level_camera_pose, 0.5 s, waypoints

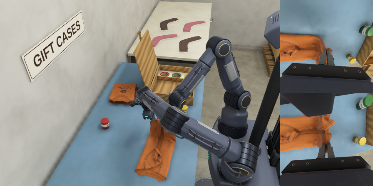R 133 975 983, -7 96 25, 31 -22 93, 7. L 30 977 1016, 20 96 18, 28 -23 93, 3. Base. Camera 1113, -3 61 79, 100 5 0
R533744496493596525531478593007 L508744504520596518528477593003 B500500500

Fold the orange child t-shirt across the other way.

R528739481493596526531478593006 L503739489520596519528476593001
